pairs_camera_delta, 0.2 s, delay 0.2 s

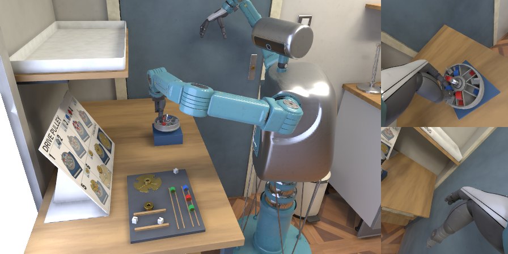R 117 -464 1488, -2 88 48, -98 -12 18, 96, tips 15 -12 123, 21 106 124, 4 106 125. L -133 -39 1284, 0 95 31, 21 30 -93, 5, tips 16 -32 124, 16 -60 126, 6 -45 63. Base. Camera 694, 2 -88 -48

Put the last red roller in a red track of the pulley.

L: position x=+0 y=-5 z=-3 rotation rx=+0.2 ry=+0.2 rz=-0.4 grip=+3 thumb thumb_x=-1 thumb_y=+1 thumb_z=+0 index index_x=+0 index_y=-3 index_z=+0 middle middle_x=+0 middle_y=+1 middle_z=+5 | base forward=+0 left=+0 turn_left=+0.0
